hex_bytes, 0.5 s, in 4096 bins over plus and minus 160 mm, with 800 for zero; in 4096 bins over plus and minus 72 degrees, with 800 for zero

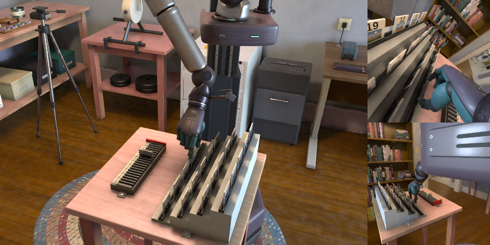R 45 652 932, 0 100 0, -36 0 -93, 34, tips 15 13 124, 15 81 126, 6 44 74, -10 40 66, -22 39 59. Base. Camera 720, 1 51 86, 100 -2 0

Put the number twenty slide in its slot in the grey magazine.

7F380D806800800807DA07FF86D7F580A78D7F58008007E58018027E880A8007E5800800800
